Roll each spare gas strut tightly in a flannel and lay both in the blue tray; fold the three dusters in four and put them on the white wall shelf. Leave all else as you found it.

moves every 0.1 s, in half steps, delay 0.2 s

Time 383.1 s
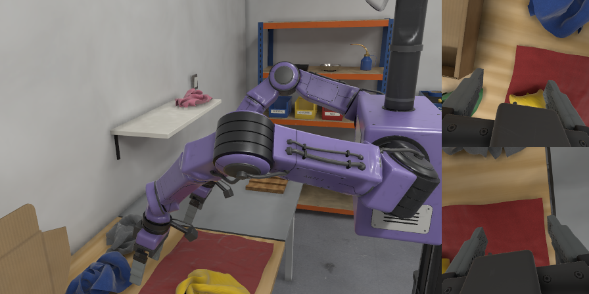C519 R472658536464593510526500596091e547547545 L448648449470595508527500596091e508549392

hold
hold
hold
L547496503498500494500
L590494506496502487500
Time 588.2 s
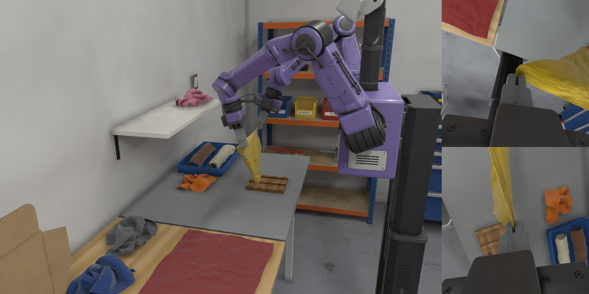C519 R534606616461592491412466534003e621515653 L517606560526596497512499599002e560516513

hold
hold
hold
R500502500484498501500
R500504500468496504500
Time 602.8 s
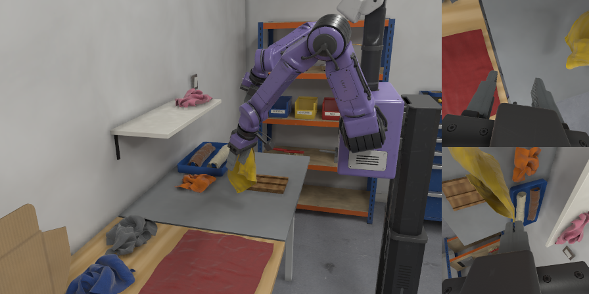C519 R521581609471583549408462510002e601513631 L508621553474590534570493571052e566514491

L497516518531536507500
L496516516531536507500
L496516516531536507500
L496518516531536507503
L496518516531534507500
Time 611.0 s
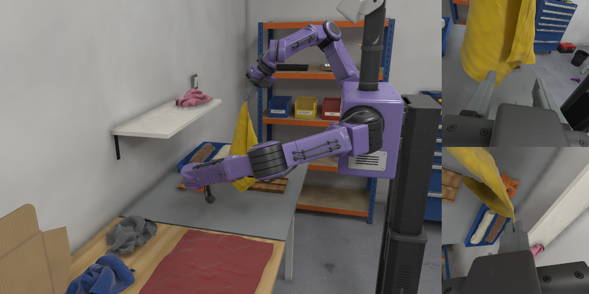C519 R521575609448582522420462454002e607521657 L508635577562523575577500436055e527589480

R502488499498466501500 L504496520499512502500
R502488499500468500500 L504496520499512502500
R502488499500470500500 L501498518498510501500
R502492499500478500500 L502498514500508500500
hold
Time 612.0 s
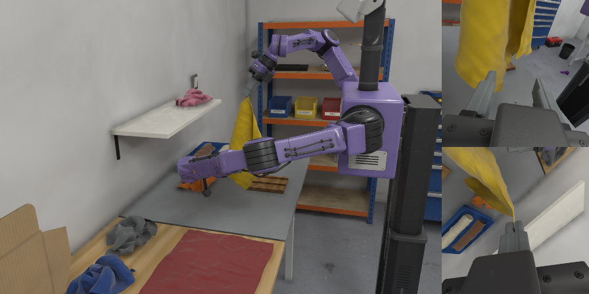C519 R521571609444582504439462430002e609529668 L509634583571524566568500427055e525589491

hold
hold
hold
hold
hold
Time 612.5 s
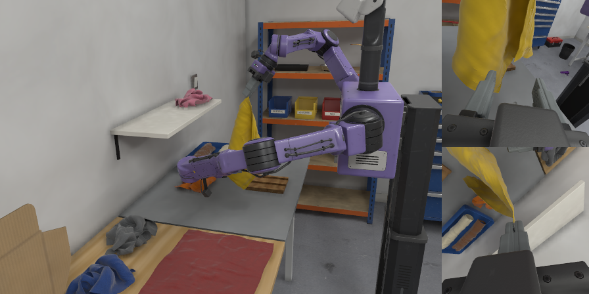C519 R521571609444582504439462430002e609529668 L509634583571524566568500427055e525589491

hold
L500500500
hold
hold
hold
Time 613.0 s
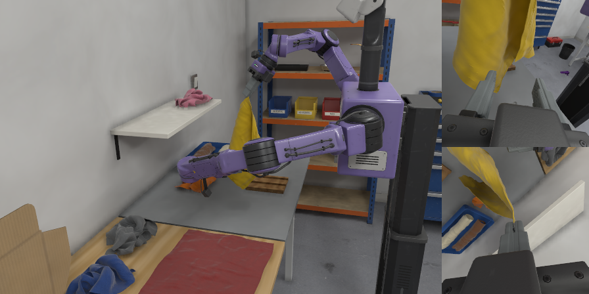C519 R521571609444582504439462430002e609529668 L509634583571524566568500427055e525589491

hold
hold
hold
hold
hold
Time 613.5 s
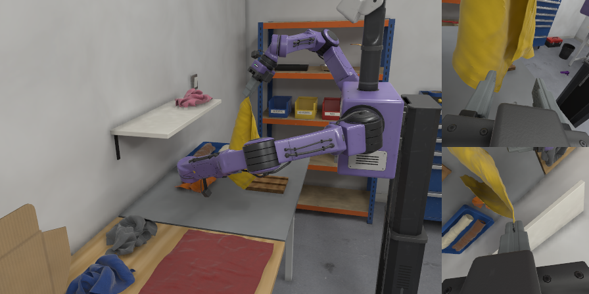C519 R521571609444582504439462430002e609529668 L509634583571524566568500427055e525589491

hold
hold
hold
hold
hold
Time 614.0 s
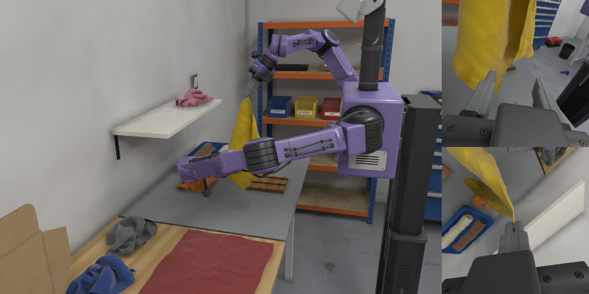C519 R521571609444582504439462430002e609529668 L509634583571524566568500427055e525589491

hold
hold
hold
hold
hold
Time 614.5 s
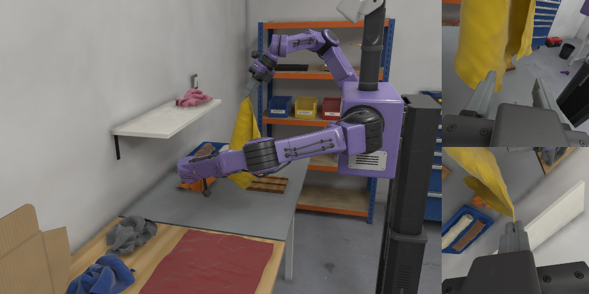C519 R521571609444582504439462430002e609529668 L509634583571524566568500427055e525589491

hold
hold
hold
hold
hold
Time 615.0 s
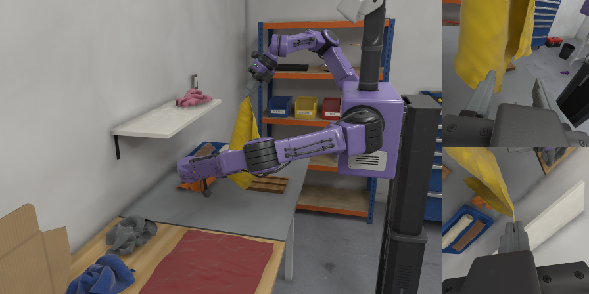C519 R521571609444582504439462430002e609529668 L509634583571524566568500427055e525589491

hold
hold
hold
hold
L517502516500504500494
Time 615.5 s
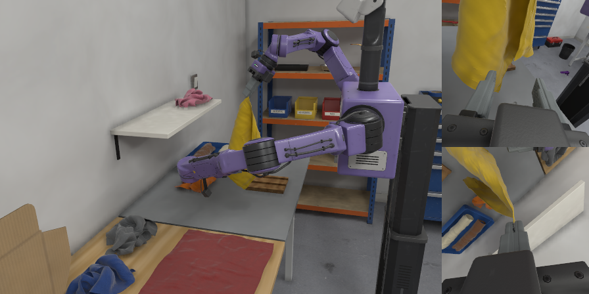C519 R521571609444582504439462430002e609529668 L509634583571524566568500427055e525589491

L535504531500510500500
L549506546500514500500
L552506547500514500494
L551504543
L545504537
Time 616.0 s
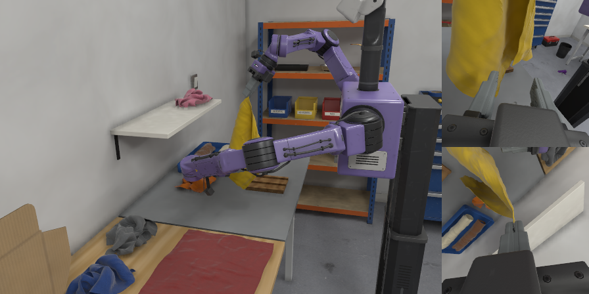C519 R521571609444582504439462430002e609529668 L513634587574524563565500424049e525590494

L541506531
L538506530500500500497
L539506532
L536504531
L525502522
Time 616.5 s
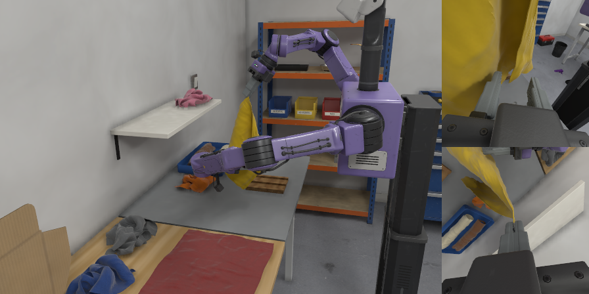C519 R521571609444582504439462430002e609529668 L523636595576524560562500421040e524590498

L514502510
hold
L502500499500500500494
hold
L500500500500500500494
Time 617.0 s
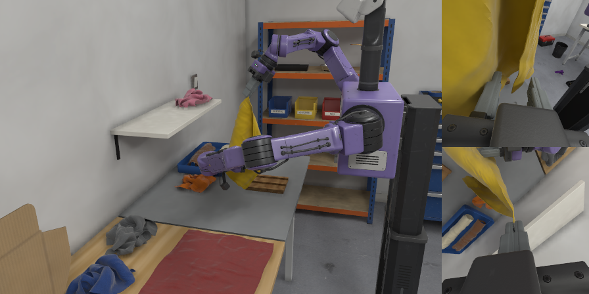C519 R521571609444582504439462430002e609529668 L528636599576524560562500421040e524590499

L500500500500500500493
L500500500500500500494
L500500500500500500494
L500500500500500500494
L500500500500500500494
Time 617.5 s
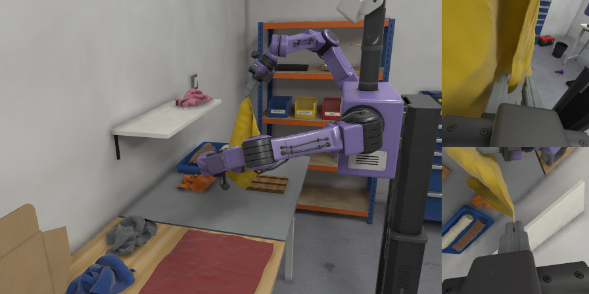C519 R521571609444582504439462430002e609529668 L528636599576524560562500421024e524590499

hold
hold
L500498500500500500494
hold
L500498500500500500496
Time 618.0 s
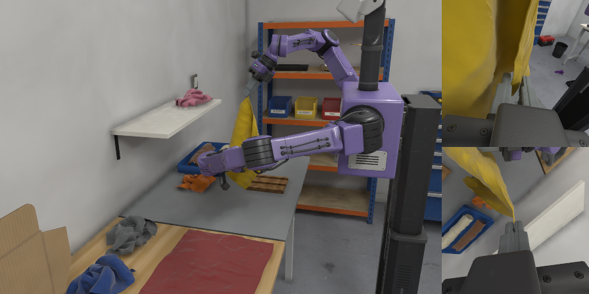C519 R521571609444582504439462430002e609529668 L528636599576524560562500421015e524590499

hold
L500500500500500500496
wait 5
L500500500500500500492
hold
hold
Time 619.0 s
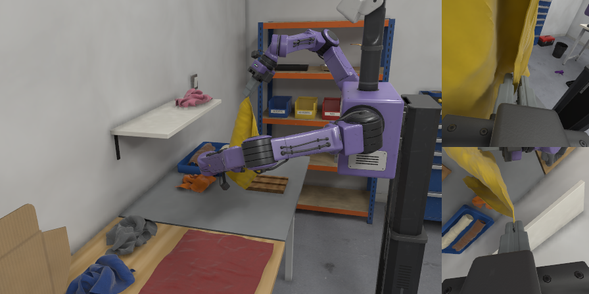C519 R521571609444582504439462430002e609529668 L528636599576524560562500421010e524590499

hold
L502500499500500500497
hold
hold
hold
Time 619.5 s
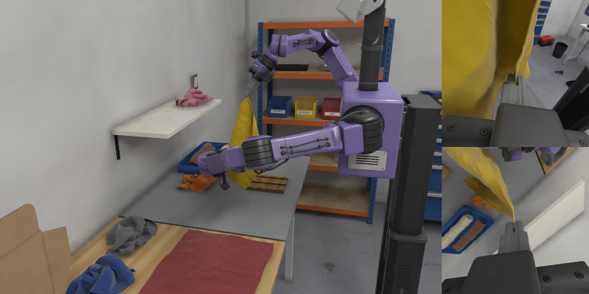C519 R521571609444582504439462430002e609529668 L528636599576524560562500421002e524590499

hold
R506510505495510497500 L492492480492492509500e501482462
R512522511491522492500 L486484460484484517500
R517530514488530489500 L481478443480478523500
R519532513488534487500 L481476437478476525500
R519532515486534488500 L480476435478476525500
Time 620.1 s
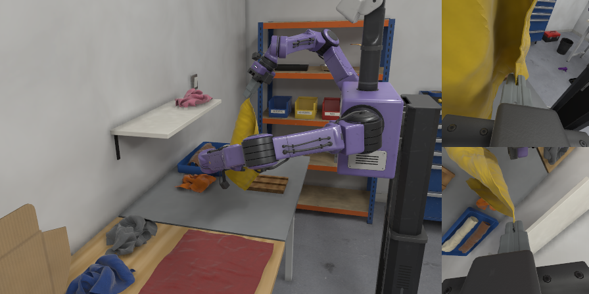C519 R522574610446584505434461436002e610528668 L526635595571531563566499425002e524588494

R518532518486534488500 L479476437478476525500
R518532518486534488500e499500498 L479476437477476526500
R518532518487534485500 L479476437476476524500
R519532515487534485500 L480476435476476524500
R519532515488532487500 L481476437478476523500
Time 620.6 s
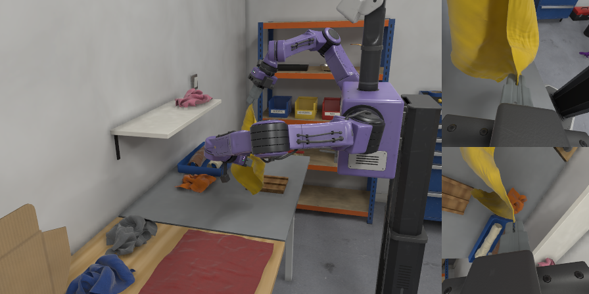C519 R526580613455589508417462459002e611527667 L522630582552553567578502438002e528573476

R519534513484532490500 L487474450474476525500
R519538513483530493500 L494470466472478525500
R519538513482528495500 L499468477468478526500
R521538513482528495500 L501468481468478526500
R521540513482528495500 L501468481468478526500
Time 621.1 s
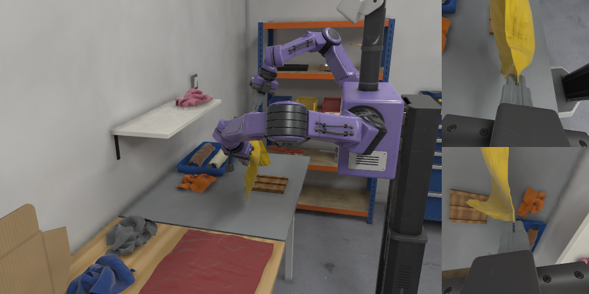C519 R530588616465593508407466483002e611527667 L519624571529572563587507452002e537559465

R520538511482528495500 L502468479468478526500
R519540509482526495500 L501468477468478524500
R519538509482526495500e511520524 L499466477468478524500
R520540511482528495500 L499466477466478525500
R518538511482528495500 L501466477466478527500e556416546
